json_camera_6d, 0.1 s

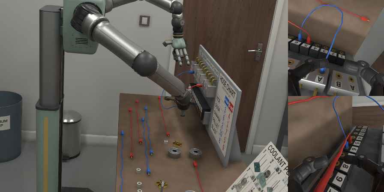R 212 47 1972, 13 19 97, 10 -98 18, 25, tips 0 -23 128, 23 100 131, 0 21 130, -23 97 134. L 201 -199 2188, 3 95 32, -28 -30 91, 26, tips 0 23 128, 23 -101 131, 0 -20 130, -23 -101 130. Base. Camera 818, 9 -94 -34
{"right": {"position": [0.212, 0.047, 1.972], "rotation": [-0.987, -0.079, 0.143, 0.104, -0.978, 0.182], "gripper": 0.025, "thumb": [0.000, -0.023, 0.128], "index": [0.023, 0.100, 0.131], "middle": [0.000, 0.021, 0.130], "ring": [-0.023, 0.097, 0.134]}, "left": {"position": [0.201, -0.199, 2.188], "rotation": [-0.958, 0.118, -0.260, -0.284, -0.296, 0.912], "gripper": 0.026, "thumb": [0.000, 0.023, 0.128], "index": [0.023, -0.101, 0.131], "middle": [0.000, -0.020, 0.130], "ring": [-0.023, -0.101, 0.130]}, "base": [0.000, 0.000, 0.000]}

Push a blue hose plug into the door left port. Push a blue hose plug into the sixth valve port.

{"right": {"position": [0.200, 0.038, 1.944], "rotation": [-0.953, -0.190, 0.236, 0.247, -0.938, 0.243], "gripper": 0.026, "thumb": [0.000, -0.023, 0.128], "index": [0.023, 0.102, 0.130], "middle": [0.000, 0.021, 0.130], "ring": [-0.023, 0.104, 0.128]}, "left": {"position": [0.189, -0.198, 2.205], "rotation": [-0.857, 0.186, -0.481, -0.515, -0.279, 0.810], "gripper": 0.026, "thumb": [0.000, 0.023, 0.129], "index": [0.023, -0.102, 0.129], "middle": [0.000, -0.020, 0.130], "ring": [-0.023, -0.102, 0.129]}, "base": [0.000, 0.000, 0.002]}
